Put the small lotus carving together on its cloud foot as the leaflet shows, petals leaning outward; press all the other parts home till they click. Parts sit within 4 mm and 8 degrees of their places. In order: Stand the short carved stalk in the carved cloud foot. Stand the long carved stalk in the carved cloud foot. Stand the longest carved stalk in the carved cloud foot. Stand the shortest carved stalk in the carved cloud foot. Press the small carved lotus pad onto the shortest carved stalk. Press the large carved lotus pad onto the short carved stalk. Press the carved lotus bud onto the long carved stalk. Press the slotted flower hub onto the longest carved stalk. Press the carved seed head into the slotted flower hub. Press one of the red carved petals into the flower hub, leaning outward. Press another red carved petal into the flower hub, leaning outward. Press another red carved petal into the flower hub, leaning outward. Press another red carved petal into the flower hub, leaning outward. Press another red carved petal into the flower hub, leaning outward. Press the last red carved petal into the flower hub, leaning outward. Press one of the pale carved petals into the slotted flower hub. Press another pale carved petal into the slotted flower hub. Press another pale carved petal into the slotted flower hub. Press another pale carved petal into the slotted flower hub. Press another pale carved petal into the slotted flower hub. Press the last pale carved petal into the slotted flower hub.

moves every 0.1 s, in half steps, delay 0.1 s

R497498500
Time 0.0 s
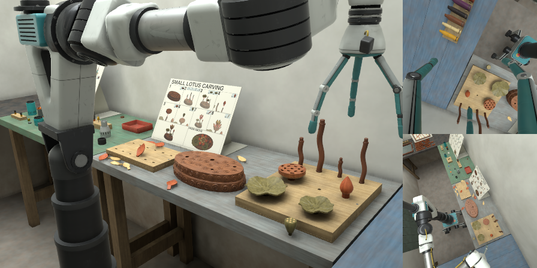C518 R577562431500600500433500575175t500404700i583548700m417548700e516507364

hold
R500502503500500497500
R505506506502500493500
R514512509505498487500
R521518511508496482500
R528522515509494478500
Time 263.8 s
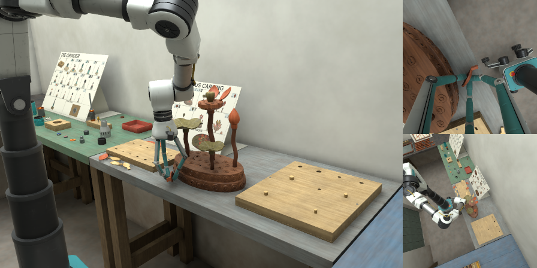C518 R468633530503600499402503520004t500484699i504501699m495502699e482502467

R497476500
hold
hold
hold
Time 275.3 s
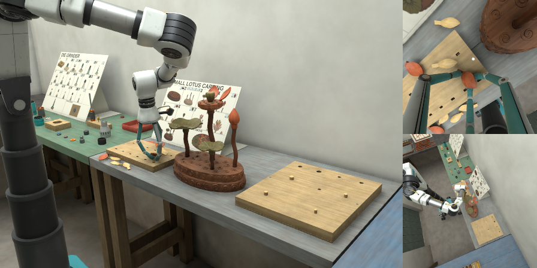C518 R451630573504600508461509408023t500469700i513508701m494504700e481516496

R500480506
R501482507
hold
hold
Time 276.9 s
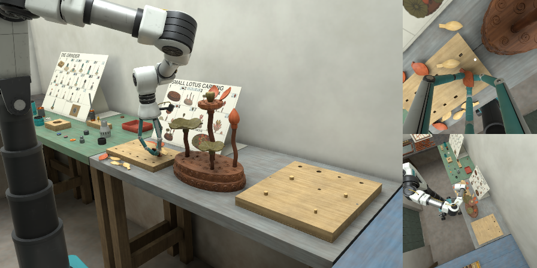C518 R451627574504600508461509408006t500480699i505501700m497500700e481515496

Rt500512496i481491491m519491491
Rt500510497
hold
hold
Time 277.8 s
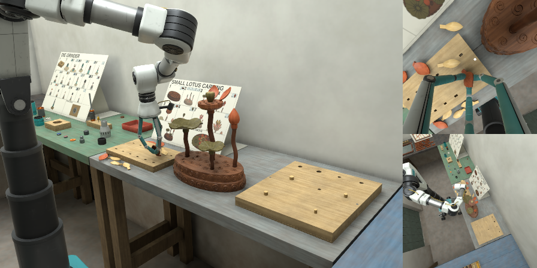C518 R451625574504600508461509408004t500482698i505501699m497499699e482513496

R496468501
R499476501
hold
hold
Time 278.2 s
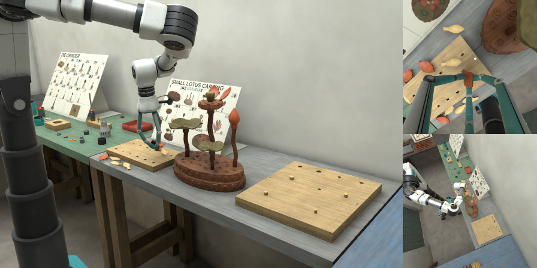C518 R451620574504600508461509408004t500482698i505501699m497499699e482511495

hold
hold
R498500504497506506500
R501502507490514512500
R506506516479528525500
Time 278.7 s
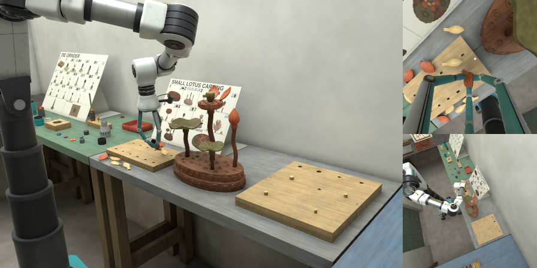C518 R451620574503600508461508408004t500482698i505501699m497499699e482511495

R509508522468540533500
R512512527459548538500
R512514527454550539500
R509516524460542534500
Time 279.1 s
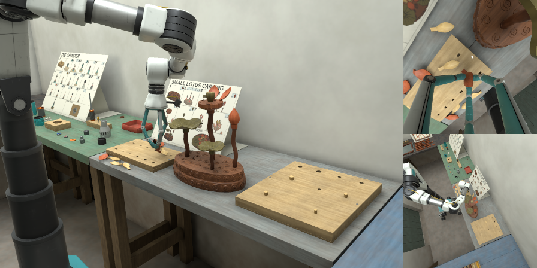C518 R452621576488599493444487418004t500482698i505501699m497499699e481514502

R505516520468534524500
R502516511480520513500
R500514506
hold
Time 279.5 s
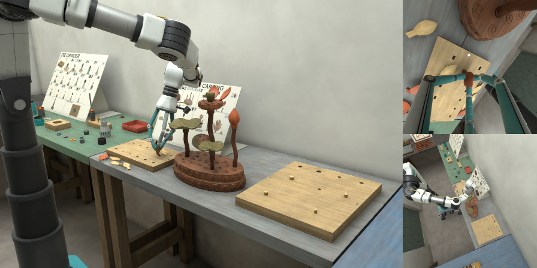C518 R453624579469592478433462436004t500482698i505501699m497499699e476520513

hold
hold
hold
R497500500500500500500t500496500i503504500m497504500
Rt500494500
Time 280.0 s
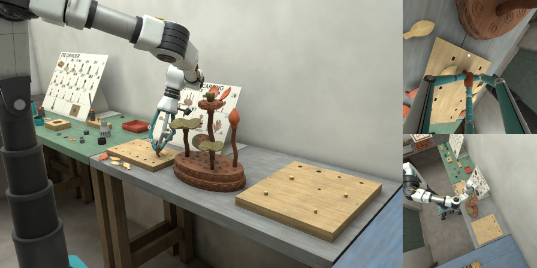C518 R453625579468592477432461438004t500483697i505501699m497499699e476521514

Rm497504500
Rm497503500
Rt500500501
Rt500500501
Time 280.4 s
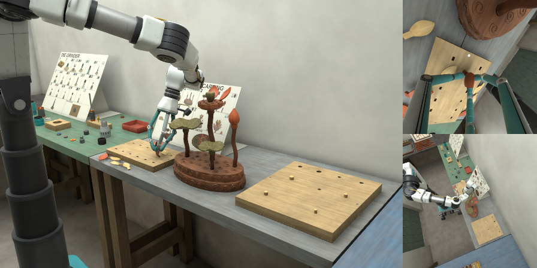C518 R453625579467592477433460438013t500477697i508505699m494504699e476521514

Rt500499501
Rt500499501
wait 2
R497496500506502489500
R496494498512504481500
R494490497517506474500
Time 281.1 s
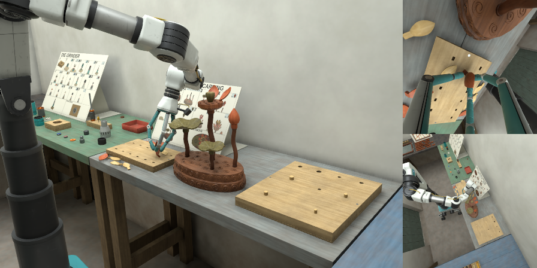C518 R453625579469592477432462438015t500476699i508505699m492504699e476521514

R493490495520508471500
R494488497521508470500
R494488497521508470500
R493488498518506470500
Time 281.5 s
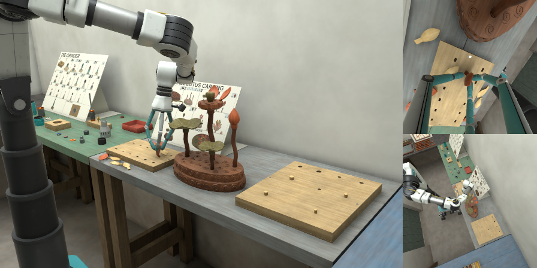C518 R453624579483598488425479437015t500476699i508505699m492505699e479517507

R493490498518506472500e511474482
R493492498514504479500
R496496498
hold
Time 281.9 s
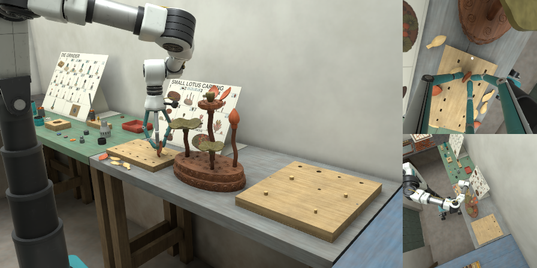C518 R454623579498600499421498439015t500476699i508505699m492505699e481513504

hold
hold
Rt500502500i498499500m502499500
Rt500504500i496498500m504498500
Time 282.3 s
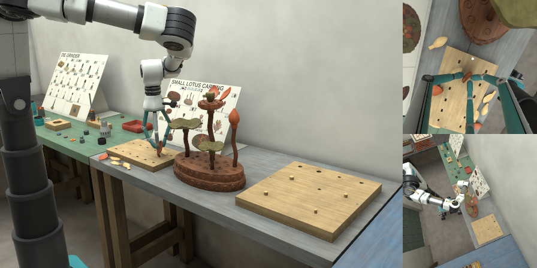C518 R454623579500600500421500439015t500476699i508505699m492505699e481512504

Rt500504500i496498500
Rt500504500i496498500m504498500
Rt500504500i497498500
Rt500504501
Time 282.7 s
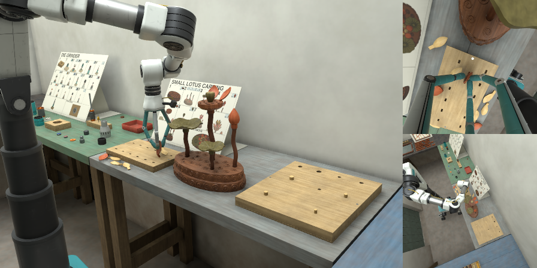C518 R454623579500600500421500439008t500481699i505503700m495503700e481512504

Rt500501500i497498499
Rt500505498i490495496m509495496
Rt500510495i484491492m516491492
Rt500513495i481489490m519490490
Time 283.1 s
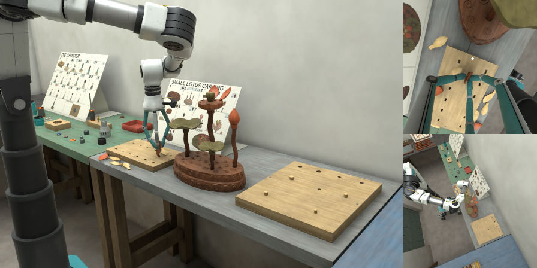C518 R454622579500600500421500439006t500482699i505502700m495502700e481512504

Rt500511496m518490491
Rt500511497
Rm518491492
hold
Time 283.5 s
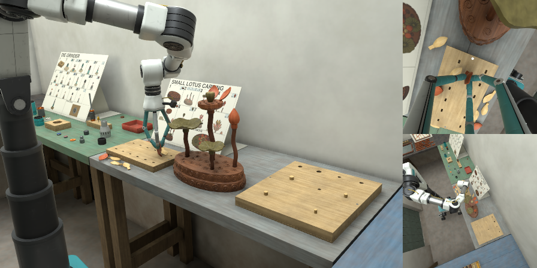C518 R454623579500600500421500439003t500484698i504501699m496501699e481512504

hold
R497490500
R497482500
R497472500
R497468500
